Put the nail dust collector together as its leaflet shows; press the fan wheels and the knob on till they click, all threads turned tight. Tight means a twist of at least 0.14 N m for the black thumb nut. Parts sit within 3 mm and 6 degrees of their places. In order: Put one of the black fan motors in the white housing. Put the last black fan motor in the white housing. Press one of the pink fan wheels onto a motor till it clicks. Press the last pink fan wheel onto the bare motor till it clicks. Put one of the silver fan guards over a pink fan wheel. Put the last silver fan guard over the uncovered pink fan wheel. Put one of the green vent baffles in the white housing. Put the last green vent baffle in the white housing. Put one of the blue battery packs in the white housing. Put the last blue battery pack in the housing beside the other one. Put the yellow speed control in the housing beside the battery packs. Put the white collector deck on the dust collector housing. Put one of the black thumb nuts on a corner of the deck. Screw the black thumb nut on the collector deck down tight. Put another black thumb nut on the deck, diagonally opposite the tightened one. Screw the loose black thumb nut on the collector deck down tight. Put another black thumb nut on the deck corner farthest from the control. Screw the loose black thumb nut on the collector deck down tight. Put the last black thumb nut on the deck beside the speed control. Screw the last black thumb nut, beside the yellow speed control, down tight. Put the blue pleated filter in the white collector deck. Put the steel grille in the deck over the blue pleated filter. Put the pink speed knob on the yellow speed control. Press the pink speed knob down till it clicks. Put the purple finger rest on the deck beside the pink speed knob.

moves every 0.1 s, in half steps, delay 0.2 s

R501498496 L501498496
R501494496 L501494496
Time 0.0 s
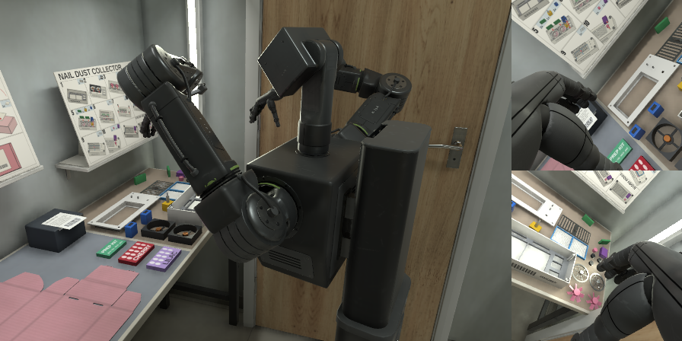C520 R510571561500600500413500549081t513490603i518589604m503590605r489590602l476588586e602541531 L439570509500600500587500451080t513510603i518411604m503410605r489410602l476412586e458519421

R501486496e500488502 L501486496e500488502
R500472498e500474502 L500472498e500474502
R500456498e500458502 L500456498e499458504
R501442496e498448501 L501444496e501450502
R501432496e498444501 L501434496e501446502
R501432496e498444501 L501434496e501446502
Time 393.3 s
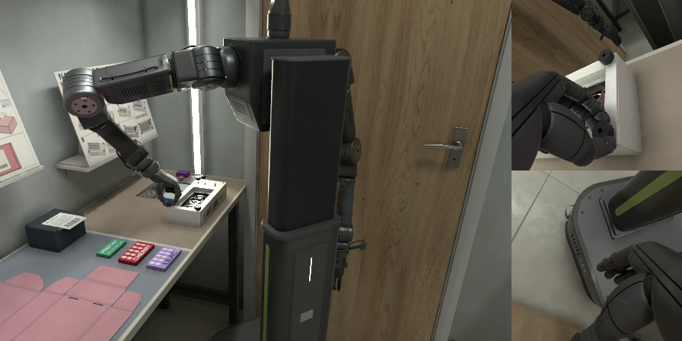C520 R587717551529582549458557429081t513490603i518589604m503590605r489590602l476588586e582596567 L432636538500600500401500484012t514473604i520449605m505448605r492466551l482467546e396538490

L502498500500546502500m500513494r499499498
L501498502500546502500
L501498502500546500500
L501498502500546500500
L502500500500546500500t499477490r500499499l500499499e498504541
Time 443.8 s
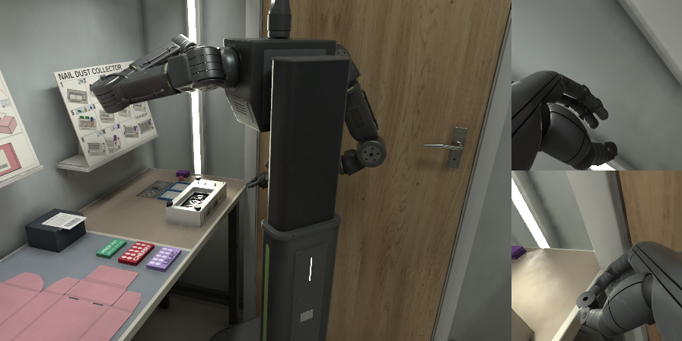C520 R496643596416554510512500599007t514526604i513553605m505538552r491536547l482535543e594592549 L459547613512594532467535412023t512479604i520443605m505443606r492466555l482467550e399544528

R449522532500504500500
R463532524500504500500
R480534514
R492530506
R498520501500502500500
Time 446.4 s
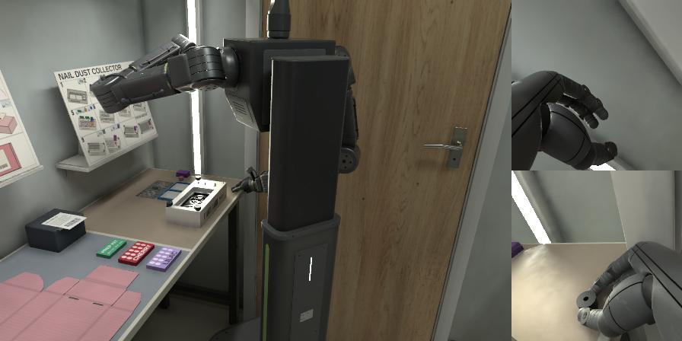C520 R483652604417554513515500599007t513526604i514553605m505538552r491536547l482535543e579598553 L459547613513594532467535412023t512479604i520443605m505443606r492466555l482467550e399544528

Rt500499500i500501500
Rt500499500i500502500
Rt499498500i500502500
Rt500498500i500503500
Rt500492500i500508500m500499504r500499503l500499503
Rt500493500m500500505
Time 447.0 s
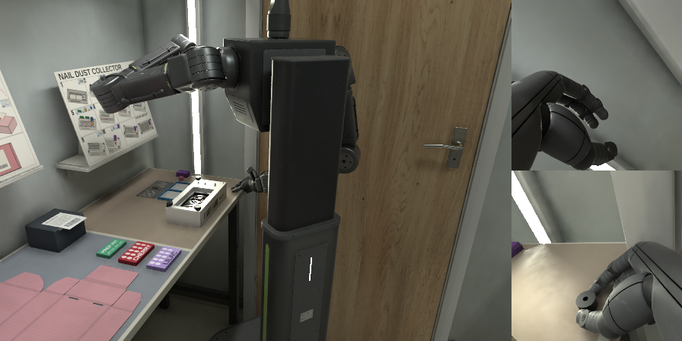C520 R483652604417554513515500599011t513523604i513555605m505538552r491536547l482535543e579598553 L459547613513594532467535412023t512479604i520443605m505443606r492466555l482467550e399544528

Rt499494500i499506500m500500506r500498506l501499505
Rm500500505r500499503
Rm500500504l500500502
Rm500499503r500500502l500500501
R504492499l500500501
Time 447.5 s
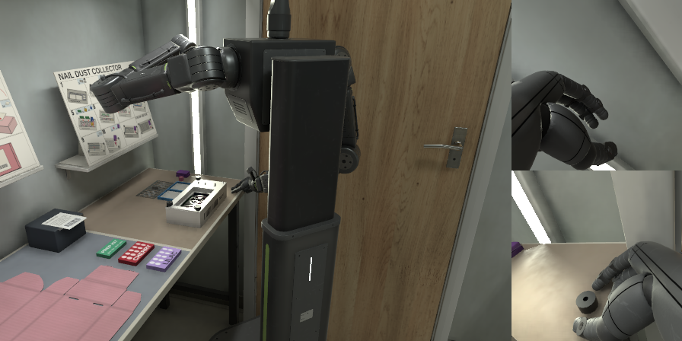C520 R483652604417554513515500599022t513516604i513564605m505537560r491534552l482534548e579598553 L459547613513594532467535412023t512479604i520443605m505443606r492466555l482467550e399544528

R511478497m500500501
R526464488r500500502l500500501
R544458474
R564460458
R580468446
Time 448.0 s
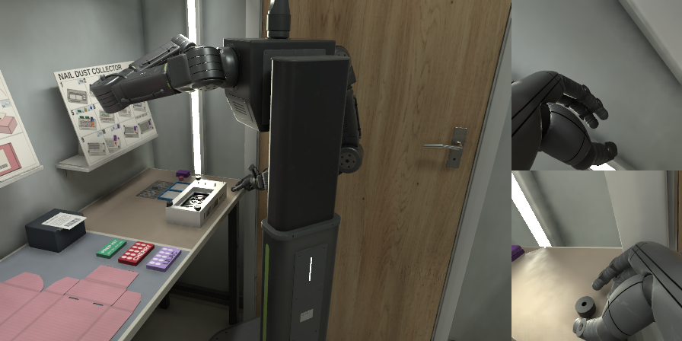C520 R486648603417554513515500599022t512515604i513564605m505537562r491534555l482533549e584596551 L459547613513594532467535412023t512479604i520443605m505443606r492466555l482467550e399544528

R582476444e578460468
R575484449
R553490462
R530496479
R513498491
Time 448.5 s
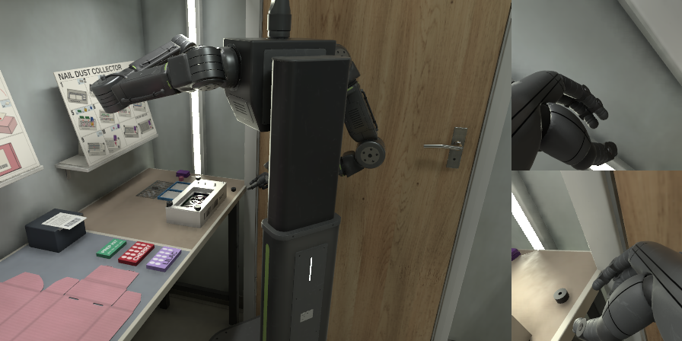C520 R501643593417554513515500599022t512515604i513564605m505537562r491534555l481533549e599589545 L459547613513594532467535412023t512479604i520443605m505443606r492466555l482467550e399544527

hold
hold
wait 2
R505510497499498496500
R512538495499496489500
R523582489498494477500
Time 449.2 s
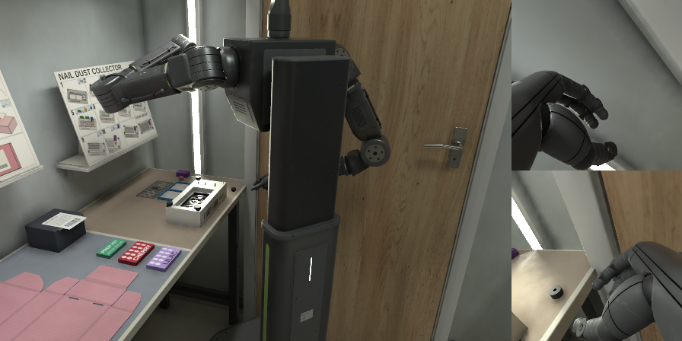C520 R503643592417554513515500599022t512515604i513564605m505537562r491534555l481533549e600588544 L459547613513594532467535412023t512479604i520443605m505443606r492466555l482467550e399544527

R542626482495490464500
R565664471492484451500
R590688461488480441500
R615698451486478435500e463520507
R636694443482478432500e459520506
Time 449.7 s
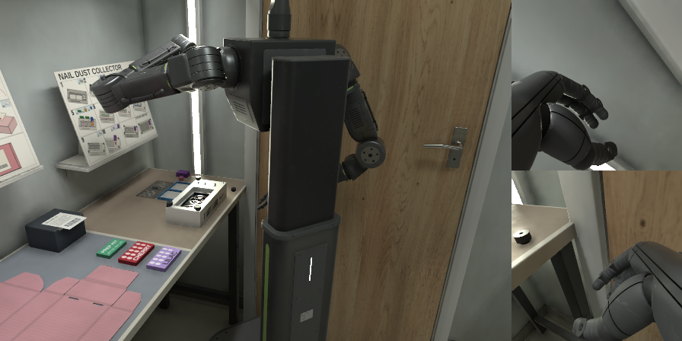C520 R513670587433574504507501600022t512515604i513564605m505537562r491534555l482533549e596591546 L459547613513594532467535412023t512479604i520443605m505443606r492466555l482467550e399544528

R648676436480478433500e459520506
R650650435478478439500e461518509
R642620437479480445500
R621588444481484454500
R589558456485488467500
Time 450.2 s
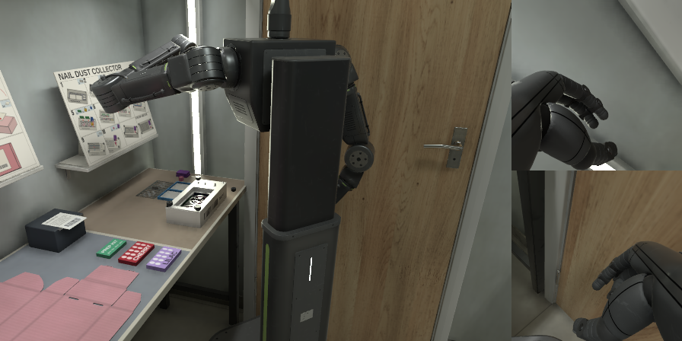C520 R543705575471595485494514599022t512515604i513564605m505537562r491534555l482533549e588595548 L459547613512594532467535412023t512479604i520443605m505443606r492466555l482467550e399544528

R556534473491494479500
hold
hold
hold
hold
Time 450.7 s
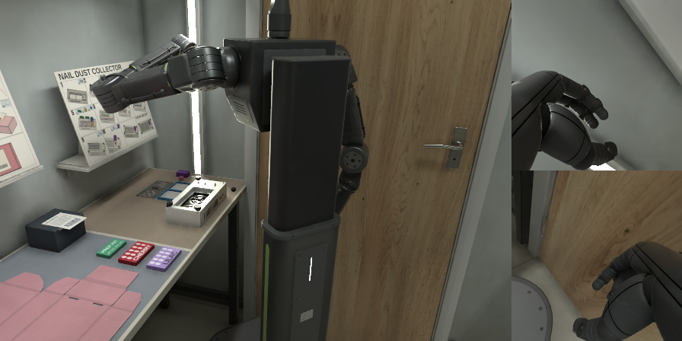C520 R555713569487597478492521597022t512515604i513564605m505537562r491534555l482533549e585596549 L459547613513594532467535412023t512479604i520443605m505443606r492466555l482467550e399544528

hold
hold
L507518496498500501500t501502500i500498500m501497500
L512542495496498501500
L518572492493498502500m500498500
L525594490491498504500t500501500
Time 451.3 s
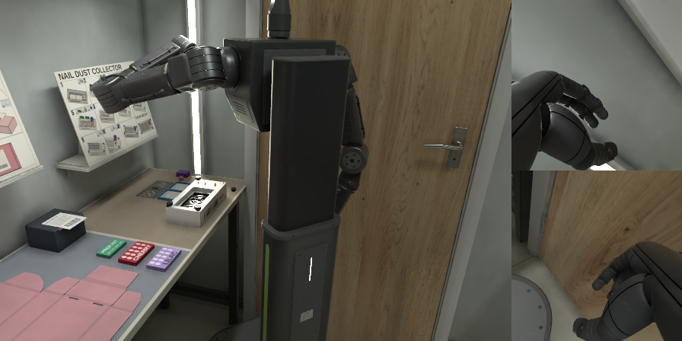C520 R555713569487597478492522597022t512515604i513564605m505537562r491534555l482533549e585596549 L459550613512594531467534412026t513480604i520441605m505441606r492466555l482467550e399545527

L530612489489498503500
L532620487488496505500
L532626487486496505500
L533626485486496505500
L533628485486496505500
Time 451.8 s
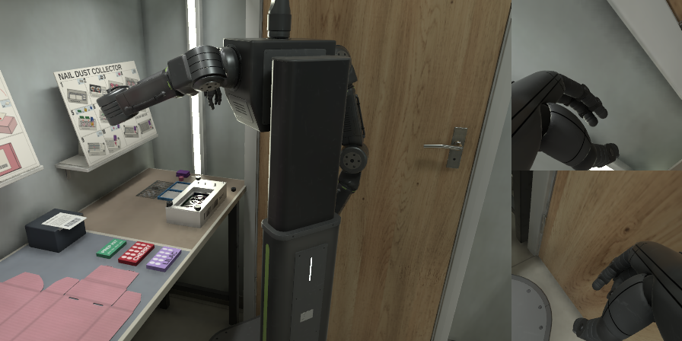C520 R555713569487597478492522597022t512515604i513564605m505537562r491534555l482533549e585596549 L465573611509597524468526409028t513481604i520441605m505440606r492466555l482467550e403556526

L533628485488498505500
L533628485488498505500
L533628485486496505500e536550497
L534626486486496505500
L532626487486496505500
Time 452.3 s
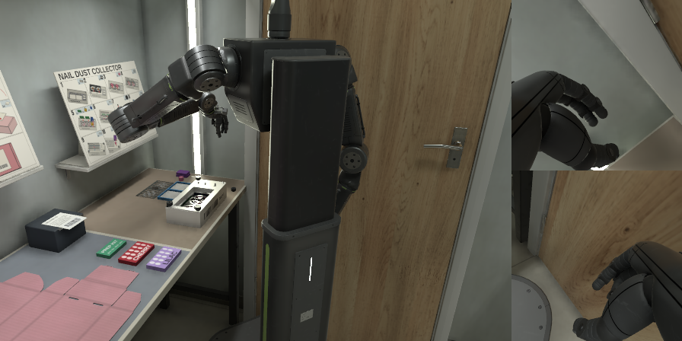C520 R555713569487597478492522597022t512515604i513564605m505537562r491534555l482533549e585596549 L471600608506599515469516406028t513481604i520441605m505440606r492466555l482467550e411568525

L532626487488496505500
L532626487488496505500
L533624485488496505500
L530618487489498503500
L526602488491498504500
